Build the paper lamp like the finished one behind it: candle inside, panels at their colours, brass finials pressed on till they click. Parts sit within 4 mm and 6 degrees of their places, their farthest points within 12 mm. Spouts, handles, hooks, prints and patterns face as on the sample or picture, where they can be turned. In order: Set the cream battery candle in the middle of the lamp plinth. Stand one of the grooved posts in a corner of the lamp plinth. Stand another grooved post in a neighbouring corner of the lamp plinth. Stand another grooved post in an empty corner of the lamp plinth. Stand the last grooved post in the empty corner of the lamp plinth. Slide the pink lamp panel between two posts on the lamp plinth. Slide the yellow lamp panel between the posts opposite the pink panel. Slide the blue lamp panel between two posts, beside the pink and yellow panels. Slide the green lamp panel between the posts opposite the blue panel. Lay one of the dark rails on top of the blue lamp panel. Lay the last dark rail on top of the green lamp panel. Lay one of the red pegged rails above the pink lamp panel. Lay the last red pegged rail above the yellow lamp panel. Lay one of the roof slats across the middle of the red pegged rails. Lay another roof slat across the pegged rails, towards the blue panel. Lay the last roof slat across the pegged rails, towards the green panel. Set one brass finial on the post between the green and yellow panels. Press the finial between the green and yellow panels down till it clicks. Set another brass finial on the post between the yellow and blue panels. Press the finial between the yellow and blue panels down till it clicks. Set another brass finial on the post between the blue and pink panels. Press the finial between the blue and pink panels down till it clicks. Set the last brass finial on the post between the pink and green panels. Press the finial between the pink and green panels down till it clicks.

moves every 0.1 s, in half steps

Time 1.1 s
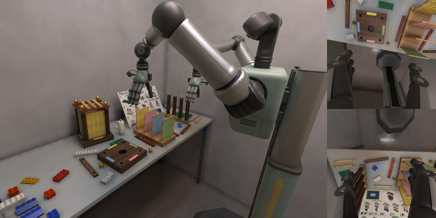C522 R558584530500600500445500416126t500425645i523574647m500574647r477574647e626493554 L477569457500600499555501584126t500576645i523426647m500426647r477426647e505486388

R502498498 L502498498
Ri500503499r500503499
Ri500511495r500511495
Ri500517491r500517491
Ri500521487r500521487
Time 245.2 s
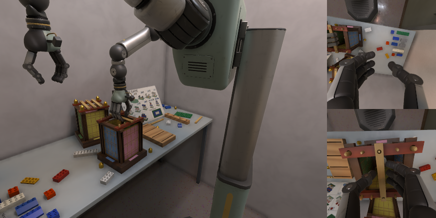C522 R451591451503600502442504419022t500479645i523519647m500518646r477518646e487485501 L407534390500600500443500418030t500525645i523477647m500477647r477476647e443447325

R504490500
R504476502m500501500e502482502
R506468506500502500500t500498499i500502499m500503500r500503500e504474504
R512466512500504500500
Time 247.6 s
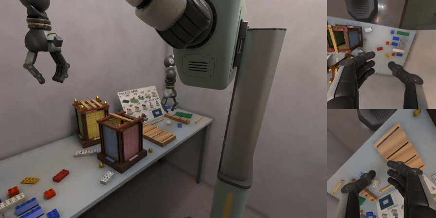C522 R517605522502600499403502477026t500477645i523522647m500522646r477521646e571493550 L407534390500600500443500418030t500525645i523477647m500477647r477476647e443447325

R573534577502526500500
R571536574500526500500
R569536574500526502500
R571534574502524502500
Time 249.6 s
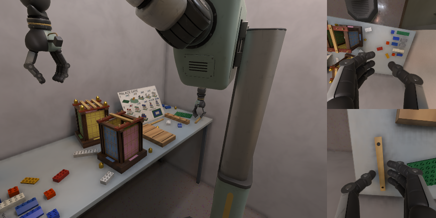C522 R585644597500600499414500550026t500477645i523522647m500522646r477522646e584513545 L407533390500600500443500418030t500525645i523477647m500477647r477476647e443447325

R502498500502502500500
hold
hold
R500506498
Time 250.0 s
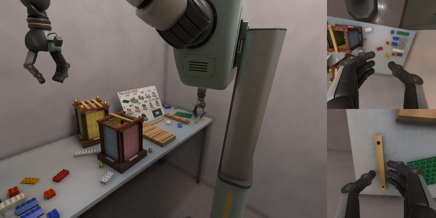C522 R585644597500600499414500551026t500477645i523522647m500522646r477522646e584513545 L407533390500600500443500418030t500525645i523477647m500477647r477476647e443447325

R500516498
R502522498
R502520498
R502518498
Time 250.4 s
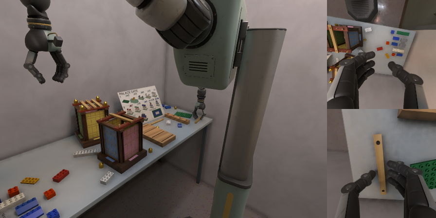C522 R585649597500600499414500551026t500477645i523522647m500522646r477522646e582519543 L407533390500600500443500418030t500525645i523477647m500477647r477476647e443447326

R502516498
R500510498
hold
Rt500504500i500496500m500497500r500497500
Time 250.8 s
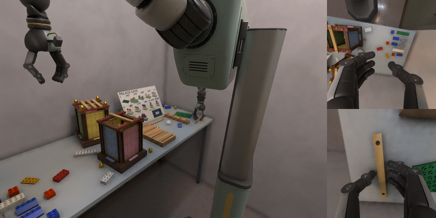C522 R585651597500600500414500551026t500477645i523522647m500522646r477521646e581522542 L407534390500600500443500418030t500525645i523477647m500477647r477476647e443447325

Rt500505500i500495500m500496500r500496500
Rm500496500
Rt500505500i500495500m500496500r500496500
Rt500505500i500495500m500496500r500496500
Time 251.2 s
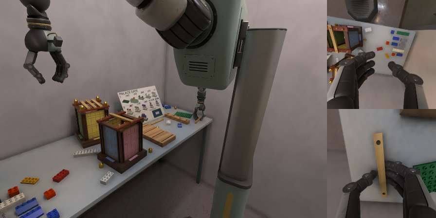C522 R586651597500600499414500551019t500480645i523517647m500517646r477518646e581522542 L407534390500600500443500418030t500525645i523477647m500477647r477476647e442447326

Rt500505500i500495500m500496500r500496500
Rt500506500i500495500m500496500r500496500
Rt500501499i500498500m500496500r500496500
Rt500502499m500501500r500499500
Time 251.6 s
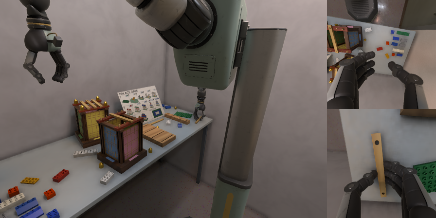C522 R586651597500600499414501551014t500481646i523513647m500514647r477514647e581522542 L407534390500600500443500418030t500525645i523477647m500477647r477476647e442447326

Rt500506498i500498499m500499499r500499499
Rt500508497i500497499m500499499r500499499
Rm500498499
R498498498
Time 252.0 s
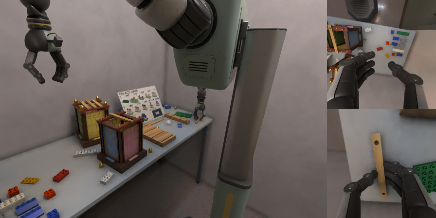C522 R586651597500600499414500551013t500482645i523513647m500514646r477515646e581522542 L407534390500600500443500418030t500525645i523477647m500477647r477476647e442447326

R498490498t500507498r500498499
R498480498
R502472498
R500468496
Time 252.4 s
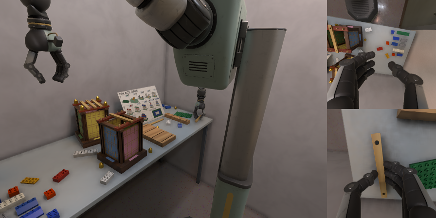C522 R585647597500600500414500551013t500483645i523513647m500514646r477515646e582517544 L407533390500600500443500418030t500525645i523477647m500477647r477476647e443447326

R500464496
R500470498
R502484498
hold
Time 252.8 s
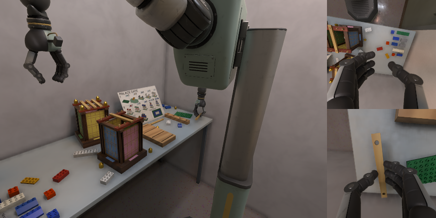C522 R586643597500600500414500551013t500483645i523513647m500514646r477515646e585511545 L407533390500600500443500418030t500525645i523477647m500477647r477476647e443447325

hold
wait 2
R498496496
hold
R498496496
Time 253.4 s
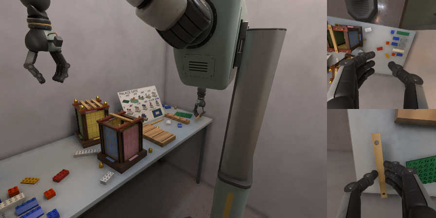C522 R585643597500600500414500551013t500483645i523513647m500514646r477515646e585511545 L407533390500600500443500418030t500525645i523477647m500477647r477476647e443447325

hold
hold
R502498498
R498492494500498500500
R492480488500496500500
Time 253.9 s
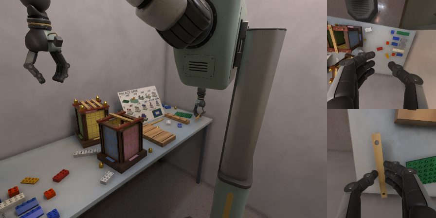C522 R585642597500600499414500551013t500483645i523513647m500514646r477515646e585510545 L407533390500600500443500418030t500525645i523477647m500477647r477476647e443447325

R482468478500494500500
R470462466500492500500
R456458450500490500500
R442452436500486500500
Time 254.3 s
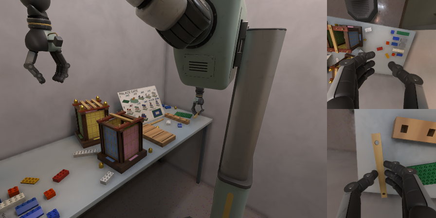C522 R578635590500600500411500546013t500483645i523513647m500514646r477515646e592501545 L407533390500600500443500418030t500525645i523477647m500477647r477476647e443447325

R433450428500484500500
R431454424500482500500
R429456422500480500500
R427456421498480500500
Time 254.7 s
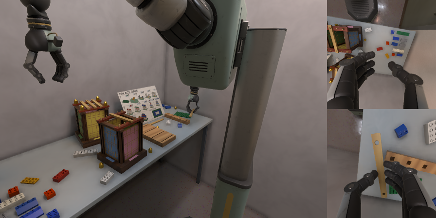C522 R563625574500600500406500534013t500483645i523513647m500514646r477515646e600495543 L408533390500600500443500418030t500525645i523477647m500477647r477476647e442447326

R427458421498480500500
R429460422500480500500
R427460421500478502500
R429462420498478500500t500505498i500496498m500497499r500497499
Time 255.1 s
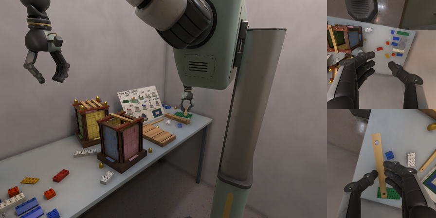C522 R547617557499600500402499519013t500483645i523513647m500514646r477515646e601493543 L407534390500600500443500418030t500525645i523477647m500477647r477476647e442447326

R429462420498476500500
R425462421498476500500
R425462421500476500500
R427464419500476500500
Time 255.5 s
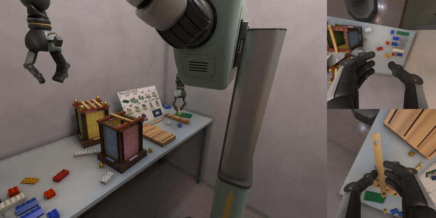C522 R531609540500600499400500501013t500483645i523513646m500514646r477515646e593495546 L407533390500600500443500418030t500525645i523477647m500477647r477476647e443447326

R429464418498476500500
R427464419498476500500
R427464421498476500500e406504515
R427464419500476500500e398498513
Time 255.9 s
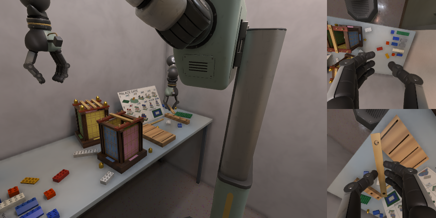C522 R515601523500600498402500482013t500483645i523513646m500514646r477515646e576497549 L407534390500600500443500418030t500525645i523477647m500477647r477476647e443447326

R427464421500476500500
R427466419498476500500
R427466417498476500500e384490491
R429468416498476500500e374466481
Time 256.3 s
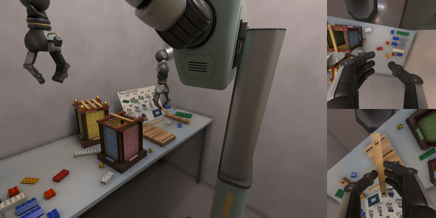C522 R499594506500600498406500465013t500483645i523513646m500514646r477515646e553497549 L407534390500600500443500418030t500525645i523477647m500477647r477476647e443447325

R427468419500476500500e370448471
R427468421500478500500e380456461
R429468418498478500500e388462449
R429470418498478500500e396460445
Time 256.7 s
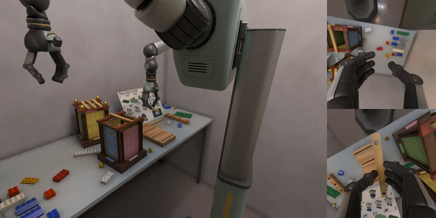C522 R483587489501600498414500449013t500483645i523513646m500514646r477515646e526487541 L407534390500600500443500418030t500525645i523477647m500477647r477476647e443447325

R429470420498478502500
R427472419498478502500
R427476419498478500500e413474423
R429478418500480500500e417462415
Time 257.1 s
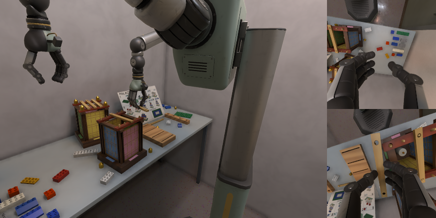C522 R467582471501600498424500436013t500483645i523513646m500514646r477515646e506481526 L407534390500600500443500418030t500525645i523477647m500477647r477476647e443447325

R429480420500482502500e427474413
R429484420500482502500
R435492426498484500500
R448500438498488500500
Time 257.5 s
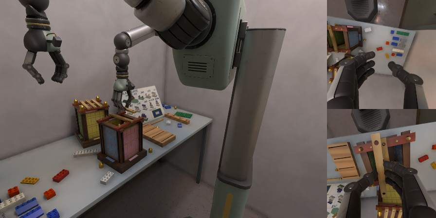C522 R451578454502600498433500426013t500483645i523513646m500514646r477515646e492478508 L407534389500600500443500418030t500525645i523477647m500477647r477476647e443447325

R460508454500492502500
R470514466500494502500
R480520476500494502500
R490524486498494500500
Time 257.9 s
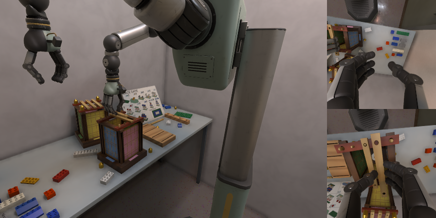C522 R443582446501600499437500422013t500483645i523513646m500514646r477515646e486480498 L407534390500600500443500418030t500525645i523477647m500477647r477476647e443447325

R498520494
R500508498500500502500
hold
hold
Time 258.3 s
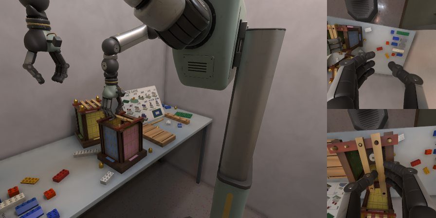C522 R442584445501600498438499422013t500483645i523513646m500514646r477515646e485482497 L407534390500600500443500418030t500525645i523477647m500477647r477476647e443447325

hold
hold
R504498502
R506498504
hold
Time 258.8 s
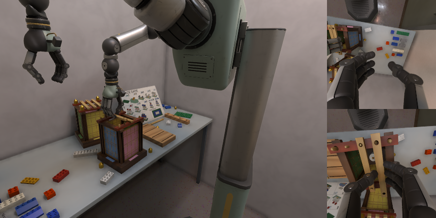C522 R442584445501600498438499421013t500483645i523513646m500514646r477515646e486482497 L407534390500600500443500418030t500525645i523477647m500477647r477476647e443447325

R504498504
hold
hold
R504506502502500500500
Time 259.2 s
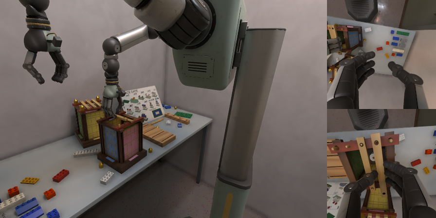C522 R442584445501600498438499422013t500483645i523513646m500514646r477515646e486482497 L407534390500600500443500418030t500525645i523477647m500477647r477476647e443447325

R506512502504500502500
R506514500
R504516500e496504490
R504514502
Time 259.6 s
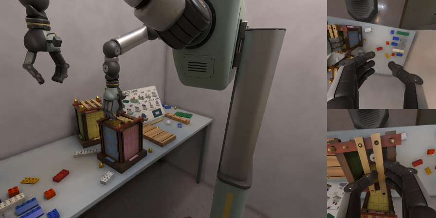C522 R442587446500600500438500421013t500483645i523513646m500514646r477515646e485484496 L407534390500600500443500418030t500525645i523477647m500477647r477476647e443447325

R504512502
R504512500
R502510500
hold
